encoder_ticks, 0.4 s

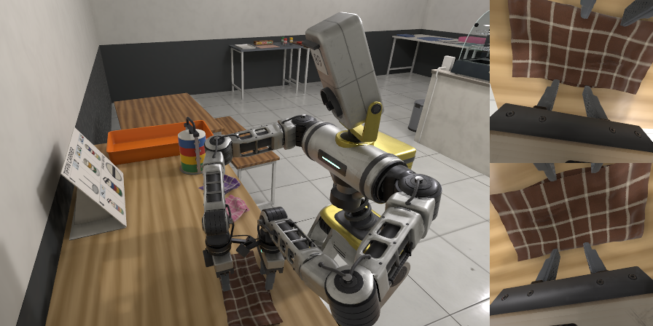R joints 84 13 -101 83 -91 78 80, 440 -10 41, -6 1 -100, 17 99 0, 46. L joints 77 24 -98 118 70 -84 82, 328 39 41, 7 -1 -100, -24 -97 0, 46. Torso joints 396. Base. Camera 653 584 760, -38 -79 -48, -90 43 0
3006,2198,898,2992,1017,2931,2956,46,2928,2326,931,3390,2840,1098,2979,46,396,0,0,2048

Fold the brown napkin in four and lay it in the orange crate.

2995,2172,899,2964,1021,2929,2976,46,2921,2303,926,3380,2820,1102,3017,46,396,0,0,2048
